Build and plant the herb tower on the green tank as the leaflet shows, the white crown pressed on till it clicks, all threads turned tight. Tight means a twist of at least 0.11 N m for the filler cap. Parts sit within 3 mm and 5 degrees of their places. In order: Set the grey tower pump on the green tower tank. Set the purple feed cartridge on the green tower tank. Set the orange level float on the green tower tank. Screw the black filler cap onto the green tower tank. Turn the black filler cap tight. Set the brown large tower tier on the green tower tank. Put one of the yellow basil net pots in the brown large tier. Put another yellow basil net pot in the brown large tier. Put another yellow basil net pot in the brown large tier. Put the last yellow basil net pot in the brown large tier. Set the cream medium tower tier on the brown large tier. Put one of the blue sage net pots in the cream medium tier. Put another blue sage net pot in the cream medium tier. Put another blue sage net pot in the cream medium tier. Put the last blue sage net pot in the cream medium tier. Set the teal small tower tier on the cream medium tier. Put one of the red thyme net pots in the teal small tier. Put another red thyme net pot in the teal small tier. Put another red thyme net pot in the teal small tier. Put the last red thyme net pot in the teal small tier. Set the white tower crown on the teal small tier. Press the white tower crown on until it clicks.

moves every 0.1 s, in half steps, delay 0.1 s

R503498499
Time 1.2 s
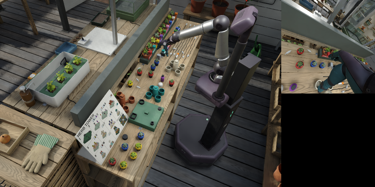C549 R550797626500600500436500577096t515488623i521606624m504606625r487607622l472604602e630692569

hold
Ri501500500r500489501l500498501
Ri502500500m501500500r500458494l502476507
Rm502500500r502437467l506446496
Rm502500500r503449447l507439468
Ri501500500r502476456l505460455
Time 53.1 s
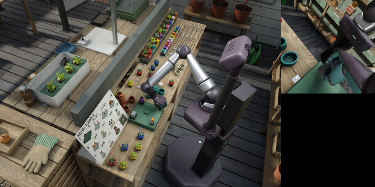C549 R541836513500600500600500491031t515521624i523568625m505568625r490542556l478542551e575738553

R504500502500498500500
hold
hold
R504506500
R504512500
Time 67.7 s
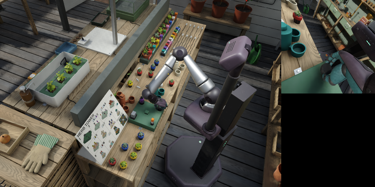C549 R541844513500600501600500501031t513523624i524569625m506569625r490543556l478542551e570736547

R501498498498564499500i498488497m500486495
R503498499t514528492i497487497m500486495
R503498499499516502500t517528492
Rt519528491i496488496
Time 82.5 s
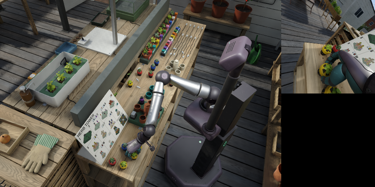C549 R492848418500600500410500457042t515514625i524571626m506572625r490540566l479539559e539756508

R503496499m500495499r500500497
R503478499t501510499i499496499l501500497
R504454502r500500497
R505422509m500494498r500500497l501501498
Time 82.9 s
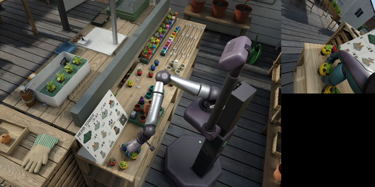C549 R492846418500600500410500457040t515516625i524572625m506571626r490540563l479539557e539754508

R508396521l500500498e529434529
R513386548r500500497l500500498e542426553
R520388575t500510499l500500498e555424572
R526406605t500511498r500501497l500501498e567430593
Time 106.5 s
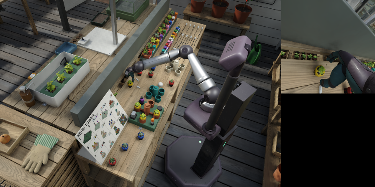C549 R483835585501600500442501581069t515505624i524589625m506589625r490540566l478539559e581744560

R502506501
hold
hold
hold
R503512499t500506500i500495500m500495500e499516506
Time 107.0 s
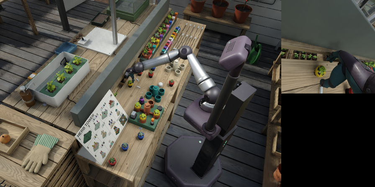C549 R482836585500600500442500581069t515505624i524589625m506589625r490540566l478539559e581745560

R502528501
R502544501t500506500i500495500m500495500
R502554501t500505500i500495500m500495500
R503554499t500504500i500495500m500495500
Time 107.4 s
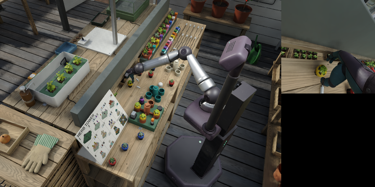C549 R482841585500600500442500581058t515511624i524583625m506584626r490540566l478539559e580749561

R503548499t500504500i500495500m500495500
R500530500t500504500i500495500m500495500
R502516501t500504500i500495500m500495500
Rt500504500i500495500m500495500
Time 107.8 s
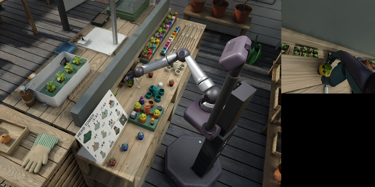C549 R482848585500600500442500581046t515516624i524577625m506577626r490540566l478539559e578752561

R503500499t500504500i500495500m500495500
Rt500499500i499500500m500499500
Rt500504500i499499500m500498499
Rt500509499i499497500m500497499r500500497l501501498
Rt500513498i500495499m500495498
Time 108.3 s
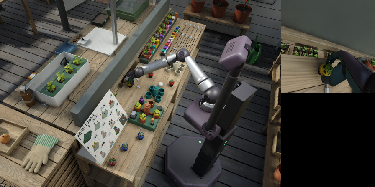C549 R482848585500600500442500581042t515517624i523574626m506574625r490540565l478539559e578752561

Rt501511498i500495499r500500497l501501497
R503496499t501512498i500493499m500493498r500500497
R504480497l500500498
R509460491r500500497l500500498
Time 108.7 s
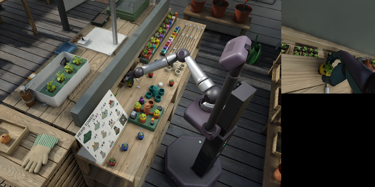C549 R482848585500600500442500581041t515518624i524574626m506574625r490540561l479540556e578752561

R524440467500494500500r500500497l500500498
R544432439500490500500
R561428411500486500500r500501497l500501498
R572428397500484500500
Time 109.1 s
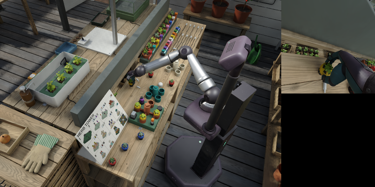C549 R487838578500600500439500579040t515518624i524574626m506574625r490541558l479540554e583742560

R576430390500482500500e562410480
R579430387498482499500r500501499l500501498e564414477
R580432385498482499500e564418472
R581432383498482499500e563418465
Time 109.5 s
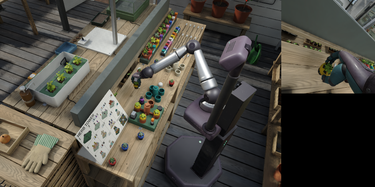C549 R499827560500600500432500573040t515518624i524574626m506574625r490542557l478542551e593728556

R582436381498480499500r499501499
R582442381500480500500
R583452380500480500500
R583466378500480500500e547440451
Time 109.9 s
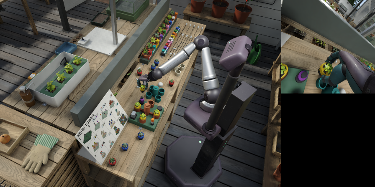C549 R511818542499600500424499565040t515518624i524574626m506574625r490543556l478542551e602715549

R582488381498482499500e534456461
R575510391499482497500e514476475
R554532422
R534542452
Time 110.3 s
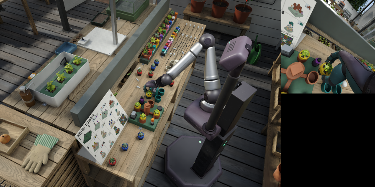C549 R522818525500600501419500558040t515518624i524574626m506574625r490543556l478542551e606709544

R517534477498496499500
R509520491
hold
hold
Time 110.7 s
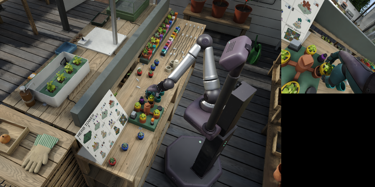C549 R524823522500600500418500557040t515518624i524574626m506574625r490543556l478542551e603712546

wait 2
Rt502512498m500494499
hold
R502498501
hold
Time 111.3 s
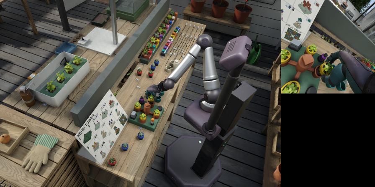C549 R524823522500600500418501557041t516518624i524574626m507574625r490543556l478542551e603712546

hold
R501510503
R501522503
R501538503
R502548501
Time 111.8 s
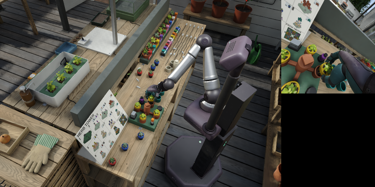C549 R524825522501600500418501557041t516518624i524574626m507574625r490543556l478542551e601714547

R502552501
R503548499
R503532499
R503516499
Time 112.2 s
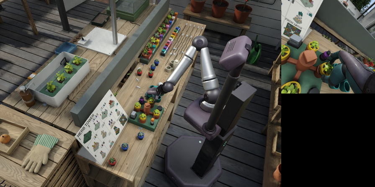C549 R524832522501600500418501557041t516518624i524574626m507574625r490543556l478542551e596720551

R503504499501500503500
R503500499
hold
hold
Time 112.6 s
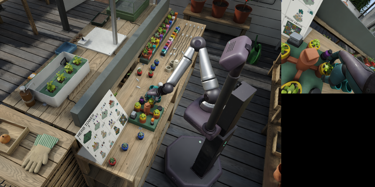C549 R524834522500600500418500557041t516518624i524574626m507574625r490543556l478542551e596721552

Rt501509499i499495499m500496499
R503498499t500503500i500498500m500499500
Rt500499500i500501500m500501500
R503494499t500497500i500503500m500503500
R503480499t500495500i500505500m500505500e512488492
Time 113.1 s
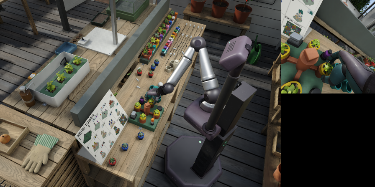C549 R524834522500600500418500557043t516517624i524575626m507575626r490543556l478542551e596720552

R505462503t500485500i500515500m500515500r500500503l500498504e527470484
R514446522500498500500t499489500i500513500m500513500r500499504l500499503e557454476
R529442547500496500500r500498507l501498506e586444472
R544456580500494500500t500499500r500499504l501500503e606452476
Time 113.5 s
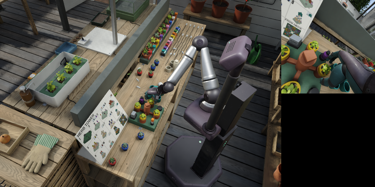C549 R525828524500600500417500556069t515504625i524588626m507588626r490542559l478540554e603715549

R558474604500492500500r500501504l500500503e613464484
R566490619500490500500r500500502l500500502e609478489
R569498627500490500500i500499500r500500502e600484489
R571502628500490500500e586486485
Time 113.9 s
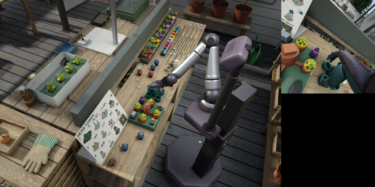C549 R533824540500600500415500553070t515504625i524589626m507589626r490541564l478540558e620710547

R571502628500488500500r500499501l501500501e568484477
R572502626500488500500r500499501
R571502628500488500500
R569502627502490501500r500500501l500499501e462460449
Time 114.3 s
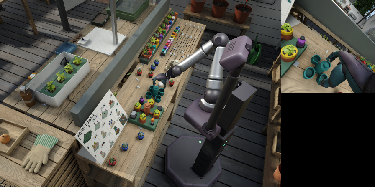C549 R544825560500600499412501547070t515504625i524589626m507589626r490540565l479540559e628706542

R565498625502490501500e444468459
R567496626502490501500e451486482
R570498625500490500500e465502504
R573502627500490500500e480516524
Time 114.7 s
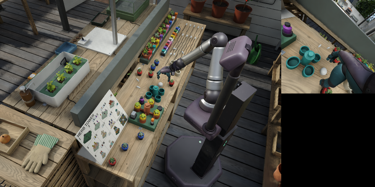C549 R554825580500600500409500542070t515504625i524589626m507589626r490540566l478539560e620703537

R573504627500490500500e491528538
R572502626500490500500
R572502626500488500500
R572502626501488498500
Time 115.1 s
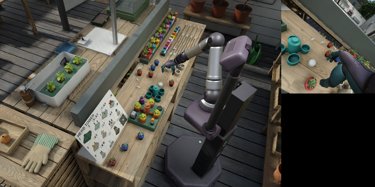C549 R565826600499600500407500537070t515504625i524589626m507589626r490540566l478539560e619708544

R572504626501490498500
R572504626501490498500
R570504625500490500500
R566502619500490500500
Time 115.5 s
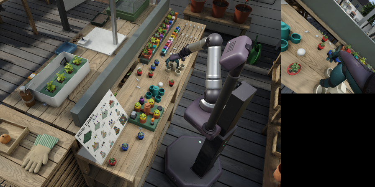C549 R576826620500600500405500531070t516504625i524589626m507589626r490540566l478539560e621716553

R559502609502490501500
R548500586
R538500564502494501500
R523500537
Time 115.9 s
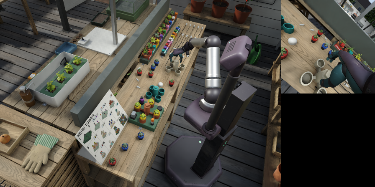C549 R585827637500600500403500526070t515504625i524589626m507589626r490540566l478539560e623726561

R511500518
hold
hold
hold
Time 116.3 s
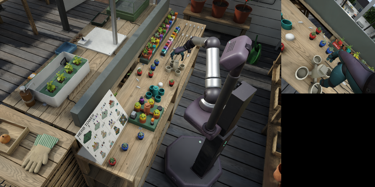C549 R587827640500600500403500525070t516504625i524589626m507589626r490540566l478539560e624729563

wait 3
R498496495
hold
hold
R499498497
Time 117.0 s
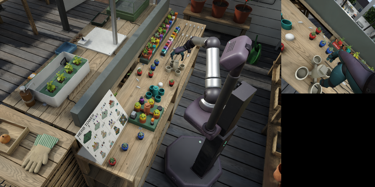C549 R587827640500600500403500525070t516504625i524589626m507589626r490540566l478539560e624728562

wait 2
R499512497t499504500i500496500m500495500
R499526497
R498542499t500504500i500496500m500495500
R500550500t500504500i500496500m500495500
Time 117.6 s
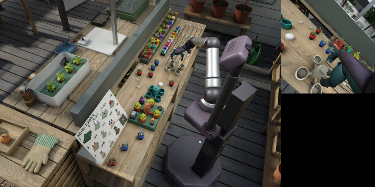C549 R586829640500600500403500525063t515507625i524585626m507585626r490540566l478539560e624730564

R500550500i500496500m500495500
R501544498t500503500i500496500m500495500e493526515
R501530498t500504500i500495500m500494500e493518510
Rt500504500i500495500m500494500
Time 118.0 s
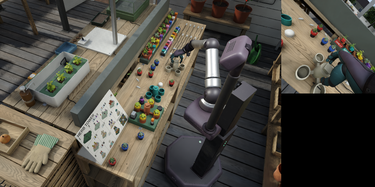C549 R586837640500600500403500525054t515511625i524581626m507580626r490540566l478539560e624734566

R499504497t500504500i500495500m500494500
Rt500504500i500494500m500494500
Rt500504500i500494500m500499500
Rt500500499i500494500
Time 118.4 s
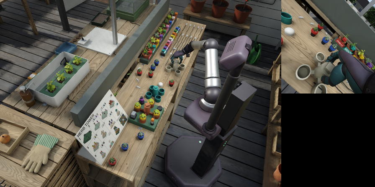C549 R586838640500600500403500525044t515515625i524574626m506573626r490540566l478539560e623734566

Rt500505499i499497499m500496498
R501496498t501517497i499492498m500490497r500500498l501501498
R501480498t502528495i498488497m499486496r500500497
R498458495t503531493i498487497m499486496l501501497
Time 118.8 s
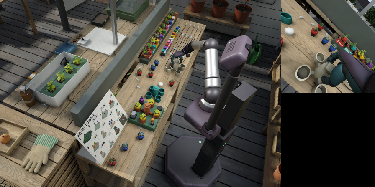C549 R586838640500600500403500525042t515515624i524572625m507572625r490540565l479539559e624734566

R490430480i498485497m499485496r500500497
R480410458i498485496m500485495r500500497l501500498
R465406429500498500500l500500498
R452414405t502530492r500500497l500500498
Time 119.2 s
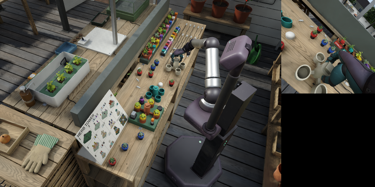C549 R585828637500600500403500525040t515516624i524572626m506571625r490540562l479540556e623725560

R444424388498496499500
R439430379r500501497l500501498
R439434375500496500500
R436440371500496500500
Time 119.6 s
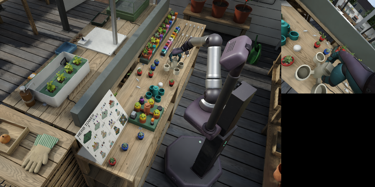C549 R576816620500600500403500523040t515516624i524572625m506571625r490541559l478540554e620710547

R436446371500496500500r500501498l500501498
R435452370500496500500
R434458368500496500500
R436462367498496499500r500501499
